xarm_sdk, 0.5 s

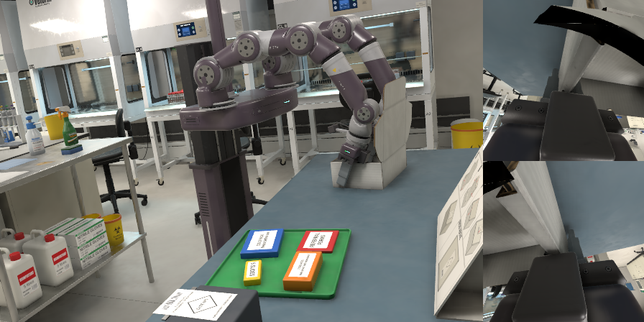R 430 -97 25, -39 -4 -92, 4 -100 3, 20. L 419 129 35, -43 -3 -90, 5 -100 0, 21. Base. Camera 1085 -1358 461, -62 75 -23, 78 60 -14
right.set_servo_cartesian([430.1, -96.7, 25.5, 178.2, 23.1, 1.5])
right.set_gripper_position(181)
left.set_servo_cartesian([419.0, 129.1, 35.1, 179.8, 25.5, 3.0])
left.set_gripper_position(188)
base.move(0.0, 0.0, 0.0)

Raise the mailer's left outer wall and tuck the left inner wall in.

right.set_servo_cartesian([426.2, -98.1, 19.2, 178.2, 25.6, 1.1])
left.set_servo_cartesian([417.9, 132.4, 31.1, 180.3, 26.1, 3.2])
left.set_gripper_position(0)
